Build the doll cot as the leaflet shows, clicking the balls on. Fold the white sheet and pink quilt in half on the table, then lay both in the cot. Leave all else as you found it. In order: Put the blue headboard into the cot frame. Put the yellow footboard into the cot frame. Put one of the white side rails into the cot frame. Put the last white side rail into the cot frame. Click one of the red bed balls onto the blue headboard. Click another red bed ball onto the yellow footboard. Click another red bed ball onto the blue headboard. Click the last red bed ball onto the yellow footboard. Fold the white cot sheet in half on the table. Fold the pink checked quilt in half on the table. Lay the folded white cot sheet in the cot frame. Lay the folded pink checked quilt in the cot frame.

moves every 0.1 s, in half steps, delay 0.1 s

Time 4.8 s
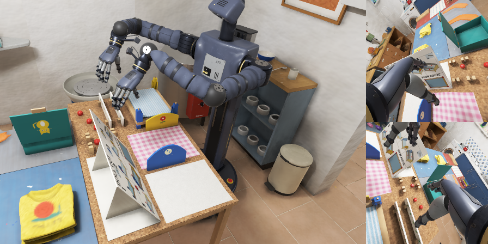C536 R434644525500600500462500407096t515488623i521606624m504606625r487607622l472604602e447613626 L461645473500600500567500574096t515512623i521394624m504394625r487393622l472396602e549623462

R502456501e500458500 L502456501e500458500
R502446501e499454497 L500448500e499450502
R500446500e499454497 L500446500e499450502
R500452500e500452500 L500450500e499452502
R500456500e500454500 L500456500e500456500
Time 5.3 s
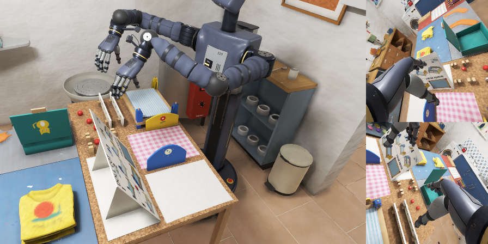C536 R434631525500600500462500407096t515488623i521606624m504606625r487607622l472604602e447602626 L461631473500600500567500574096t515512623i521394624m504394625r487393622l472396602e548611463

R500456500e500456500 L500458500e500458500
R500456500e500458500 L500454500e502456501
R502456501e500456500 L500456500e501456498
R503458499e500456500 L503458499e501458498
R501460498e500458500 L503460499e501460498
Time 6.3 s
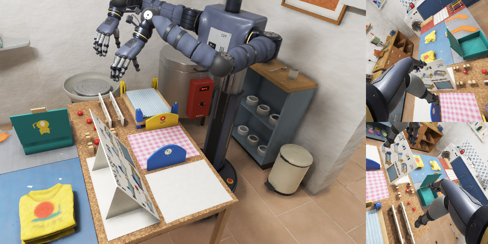C536 R434613525500600500462500407096t515488623i521606624m504606625r487607622l472604602e447581626 L461614473500600500567500574096t515512623i521394624m504394625r487393622l472396602e549591462

hold
hold
B497500498
L500498500 B487500488
B472501474
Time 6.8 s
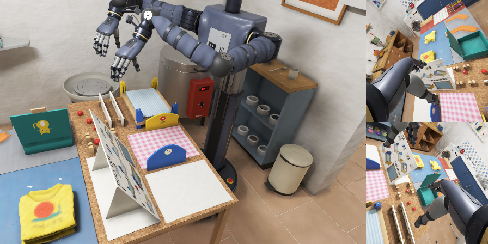C536 R435613526500600500462500408096t515488623i521606624m504606625r487607622l472604602e448581627 L461614473500600500567499574096t515512623i521394624m504394625r487393622l472396602e549591463

R505494513 L504494512 B459501461
B451502455
B449502453
B453502458
B464501469
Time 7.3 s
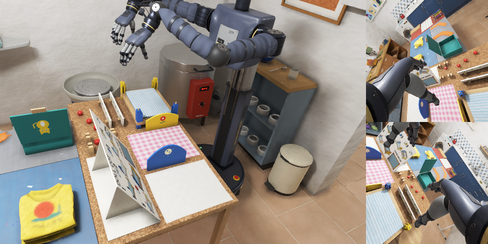C536 R448612568500600499448499415096t515488623i521606624m504606625r487607622l472604602e473581661 L465613512500600500578500563096t515512623i521394624m504394625r487393622l472396602e549591483

B480500483
R486510481 L488512479
L491508486
hold
hold
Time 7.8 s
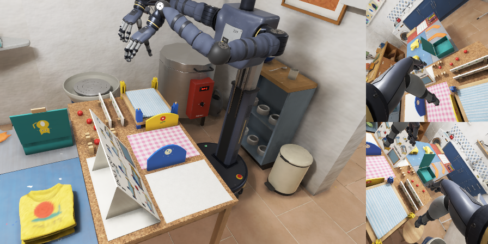C536 R451613576500600500444500417096t515488623i521606624m504606625r487607622l472604602e486581674 L466614519501600500581499559096t515512623i521394624m504394625r487393622l472396602e551591492

R509494506
hold
hold
hold
hold
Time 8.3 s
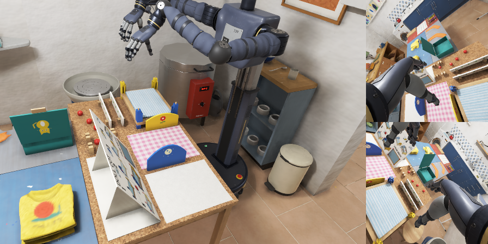C536 R452613577500600500444500417096t515488623i521606624m504606625r487607622l472604602e485581674 L467614520500600500581500559096t515512623i521394624m504394625r487393622l472396602e551591492

Li501500500r500508501l500501501
Li502500500m501500500r500538496l502520507
Li502500500m502500500r502562471l505552498
Lr502552450l507562471
Lr503524452l505539452
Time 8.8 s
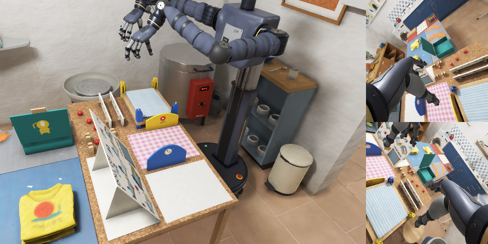C536 R452613577500600500444500417096t515488623i521606624m504606625r487607622l472604602e485581674 L467613520500600500581500559096t515512623i523395624m505394625r488448604l475437606e551591492

Ll502512463
Ll500499484
Lr500500498l501500497
Ll501500498
Ri501500500r500492501l500499501
Ri502500500m501500500r500462496l502480507
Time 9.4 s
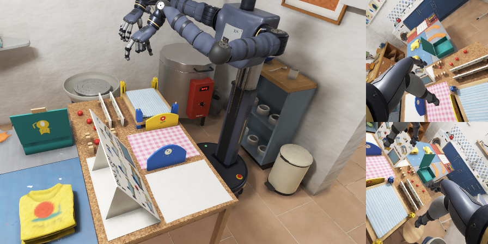C536 R452613577500600500444500417096t515488623i521606624m504606625r487607622l472604602e485581674 L467613520500600500581500559096t515512623i523394624m506394625r490460566l479462561e551591492

Ri502500500m502500500r502438471l505448498 Ll500499499
Rm502500500r502448450l507438471
Rr503476452l505461452
Rl501488463
Rl500501484
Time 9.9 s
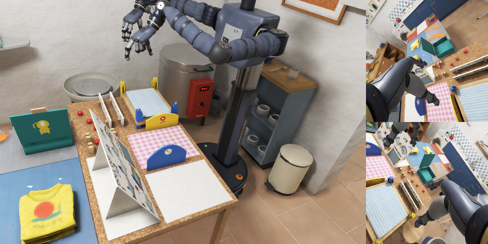C536 R452613577500600500444500417096t515488623i523606624m506606625r490540575l479538577e485581674 L467613520500600500581500559096t515512623i523394624m506394625r490460566l479461559e551591492

Rr500500498
R508508491t500508501i500489501m500492500l501501498 L508506491500502500500t500492501i500511501m500508500
R519524477500498500500t500512501i500485501m500488500 L520520473500504500500t500488501i500515501m500512500
R535538460500492500500t500513501i501487500m500488500 L538534454498510500500t500487501i501513500m500512500
R549548440500486500500t500512500i501489500m500488500 L556540442498522498500t500488500i501511500m500512500
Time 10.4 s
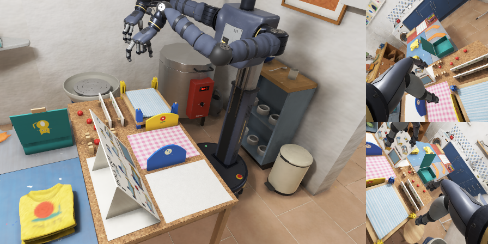C536 R454615575500600500445500417086t515495624i523595626m506599625r490540566l479539560e485582673 L469615518500600500582500558087t515505624i523405626m506401625r490460566l479461559e553593489

R556550432500478500500t500513500i500488500m500488500 L565540440496530497500t500487500i500512500m500512500
R561548429500472500500t500512500i500488500m500488500 L564534445496534497500t500488500i500512500m500512500
R560546433500468500500t500512500i500488500m500488500e476506448 L558528455496536497500t500488500i500512500m500512500e575520442
R558542436500464500500t500510500i500495500m500489500e476504446 L551524459496536497500t500490500i500505500m500511500e571516451
R553538439498464500500t500502500i500496500m500495500 L548522463494536499500t500498500i500504500m500505500e567512458
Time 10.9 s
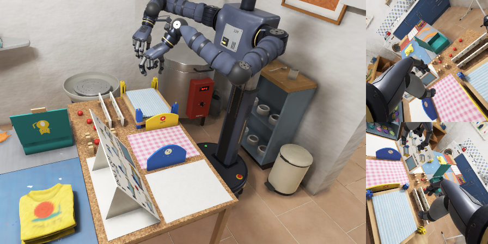C536 R469629558500600500464500407049t515514624i524576625m506580625r490540566l479539560e478584661 L485625503501600496594500533049t515486624i524424625m506420625r490460566l479461559e573602471

R548538442498466500500t500502500m500496500 L544520462494536499500t500498500m500503500
R548538444500464500500t500502500i500498500 L542518462496536499500t500498500i500502500
R545538446500464500500t501513498i499493499m500493498r500500498l500500498 L538520463496536499500t501487498i499507499m500507498r500500498l500500498
R543542449500464500500t500503500i500498500m500498500r500500499l500500499 L534520462496536499500t500497500i500502500m500502500r500500499l500501500
R542546451498464500500t500499500i500502500m500501500 L532518462496536499500t500501500i500498500m500499500r500500501l500500501
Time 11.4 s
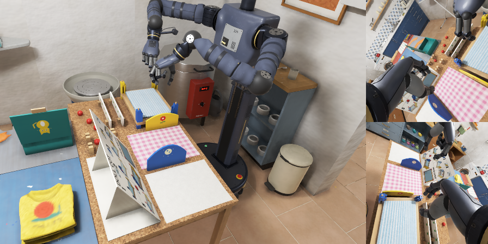C536 R483639542500600500498500400033t515522624i524570625m506571625r490540566l479539559e473588645 L497631493500600491600500499034t515478624i524430625m506429625r490460566l479461559e591605462

R542554451498466500500m500503501r500500501l500500501e493526444 L528518463496536501500r500500501l500500501
R540564453500466500500e496528440 L526520460496536501500
R537574456500466500500e500536441 L523522458496536501500
R532584462500470500500 L521522457496536501500
R524592472500478500500 L516524458496536501500
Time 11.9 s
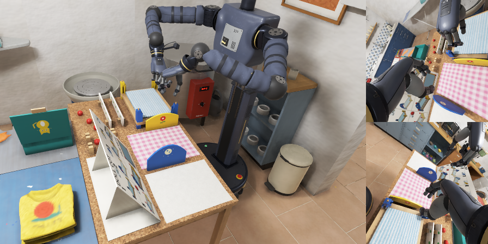C536 R495656529500600500532500405035t515522624i524572625m506572625r490540566l479539560e472596628 L505636482495599487594500465036t515478624i524428625m506428625r490460566l479461560e604607459

R516598483498484500500 L513524458495536503500
R510588492498490500500 L511526455495536503500
R505568497 L509528453495536503500
R500542498 L509534453495536503500
R500516500 L505538452495536503500
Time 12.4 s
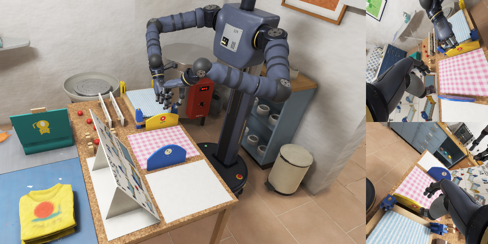C536 R499680524500600500544500410035t515522624i524572625m506572625r490540566l479539560e475610620 L509644470488598486576500435036t515478624i524428625m506428625r490460566l479461560e608609458

L502544451497536504500
L500556451497536504500
L499570455495534503500
R500500500 L498584461497528504500
L497584473497518504500
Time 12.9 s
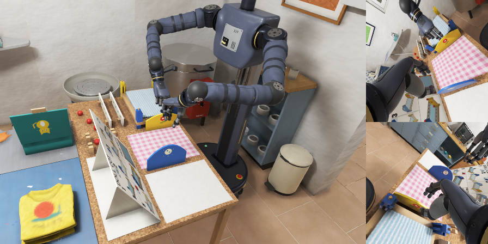C536 R499682524500600500544500410035t515522624i524572625m506572625r490540566l479539560e475611620 L509658456480597489550500414036t515478624i524428625m506428625r490460566l479461560e603614461

L498568489498508502500
L500542498
L502518500
Le501494496
hold
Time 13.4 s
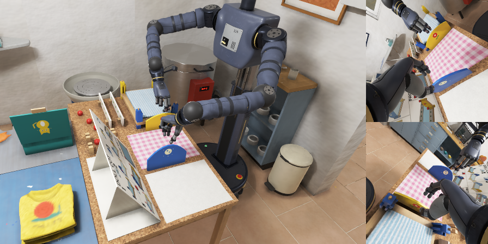C536 R499682524500600500544500410035t515522624i524572625m506572625r490540566l479539560e475611620 L509673453478597490543500410036t515478624i524428625m506428625r490460566l479461560e598620464

hold
hold
R500514498t500505500i500495500m500495500e502502492 L500514498500502500500t500495500i500505500m500504500
R499530494e505510487 L501530494
R499538494i500495500m500495500e507516487 L501540496i500505500m500504500
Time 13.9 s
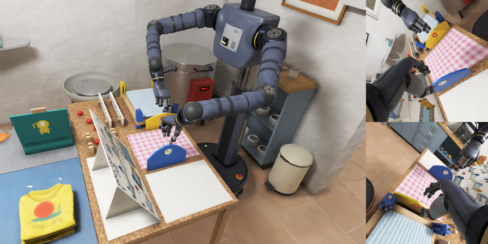C536 R499683524500600500544500410033t515523624i524571625m506571625r490540566l479539560e476612619 L509675453478597490542500409034t515477624i524429625m506428625r490460566l479461560e598619464

R500540498t500504500i500495500m500495500 L498540498t500496500i500505500m500504500
R502540500i500495500m500495500 L500540500i500505500m500504500
R500536500t500503500i500495500m500495500 L500538500t500497500i500505500m500504500
R500534500t500504500i500495500m500495500 L500534500t500496500i500505500m500504500
R500530500i500495500m500495500 L500530500i500505500m500504500
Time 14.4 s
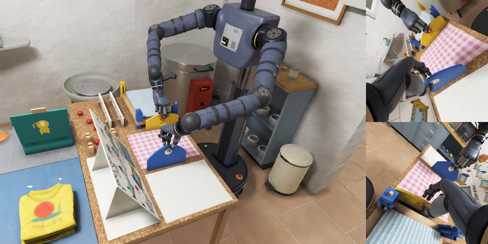C536 R499694523500600500544500410019t515529624i524563625m506562625r490540566l479539560e478617617 L509686452478597490542500409020t515471624i524437625m506435625r490460566l479461560e595623467

R500518500t500504500i500495500m500495500 L500520502t499496500i500505500m501504500
R500504500t500504500i500495500m500495500 Lt499496500i500505500m501504500
Rt499504500i500495500m500495500 Lt500496500i500505500m500504500
Rt499504500i500495500m500494500 Lt500496500i500505500m500505500
Rt500504499i499498499m500498499 Lt500501500i500501500m500505500
